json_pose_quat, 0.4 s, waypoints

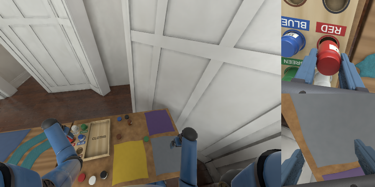R 336 -286 115, 0 0 -100, 0 100 0, 94. L 439 565 90, 0 0 -100, -13 99 0, 41. Base. Camera 132 -2 875, 71 -3 -71, -4 -100 0
{"right": {"position": [0.336, -0.286, 0.115], "rotation": [0.000, 0.000, 1.000, 0.000], "gripper": 0.094}, "left": {"position": [0.439, 0.565, 0.090], "rotation": [0.000, -0.064, 0.998, -0.001], "gripper": 0.041}, "base": [0.000, 0.000, 0.000]}

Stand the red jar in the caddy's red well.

{"right": {"position": [0.336, -0.287, 0.115], "rotation": [0.000, 0.000, 1.000, 0.001]}, "left": {"position": [0.439, 0.565, 0.085], "rotation": [0.001, -0.063, 0.998, 0.000], "gripper": 0.035}}
